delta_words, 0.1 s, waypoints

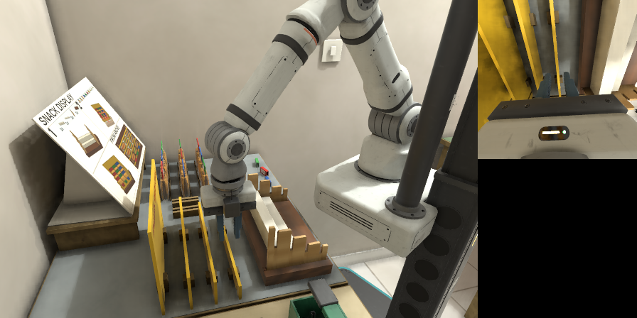R -22 450 519, 0 100 0, 97 0 23, 25. Base. Camera 537, 0 45 89, 100 0 0

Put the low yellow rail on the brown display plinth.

R down 13 tipaway 0 B501500500
